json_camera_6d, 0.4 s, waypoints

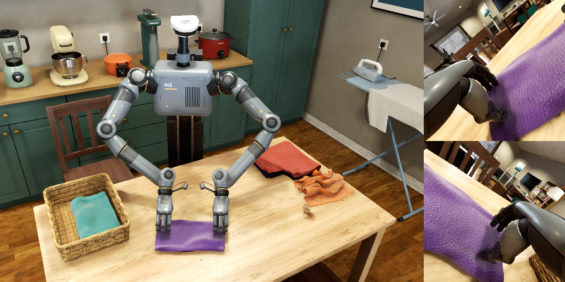R -194 374 1529, -4 97 23, 2 23 -97, 50, tips 17 13 124, 27 80 125, 6 80 125, -16 80 121. L 23 378 1535, -3 97 22, -2 -22 98, 51, tips 17 -12 123, 27 -79 125, 6 -80 125, -16 -80 121. Base. Camera 1915, 3 -85 -53
{"right": {"position": [-0.194, 0.374, 1.529], "rotation": [0.999, 0.034, 0.027, 0.018, 0.226, -0.974], "gripper": 0.050, "thumb": [0.017, 0.013, 0.124], "index": [0.027, 0.080, 0.125], "middle": [0.006, 0.080, 0.125], "ring": [-0.016, 0.080, 0.121]}, "left": {"position": [0.023, 0.378, 1.535], "rotation": [-0.999, -0.026, -0.023, -0.016, -0.221, 0.975], "gripper": 0.051, "thumb": [0.017, -0.012, 0.123], "index": [0.027, -0.079, 0.125], "middle": [0.006, -0.080, 0.125], "ring": [-0.016, -0.080, 0.121]}, "base": [0.000, 0.000, 0.000]}

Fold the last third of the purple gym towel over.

{"right": {"position": [-0.193, 0.363, 1.510], "rotation": [0.999, 0.037, 0.029, 0.016, 0.313, -0.950], "gripper": 0.047, "thumb": [0.017, 0.015, 0.123], "index": [0.026, 0.078, 0.125], "middle": [0.006, 0.079, 0.124], "ring": [-0.015, 0.079, 0.121]}, "left": {"position": [0.024, 0.368, 1.517], "rotation": [-1.000, -0.020, -0.019, -0.012, -0.305, 0.952], "gripper": 0.046, "thumb": [0.017, -0.015, 0.124], "index": [0.026, -0.078, 0.124], "middle": [0.006, -0.077, 0.125], "ring": [-0.015, -0.078, 0.121]}, "base": [0.000, 0.000, 0.000]}
